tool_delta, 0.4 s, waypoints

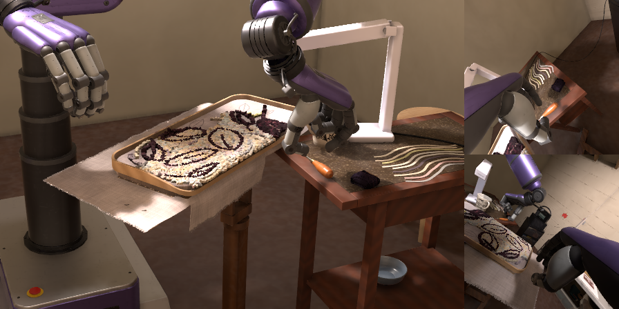R -318 601 1525, 26 95 -17, 78 -31 -54, 40, tips 26 49 218, 37 115 219, 7 115 219, -22 116 213, -48 119 191. L 215 722 1564, -6 98 17, -93 0 -36, 24, tips 29 -47 196, 29 -117 198, 11 -76 130, -17 -70 116, -37 -68 104. Camera 781, 1 43 91, 100 -2 0

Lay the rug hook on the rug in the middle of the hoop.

R471497495500499500501t500500500i501500500r500499500l500500500 L500500500500500500499t500501500i500499499m500500500r500499500l501500500
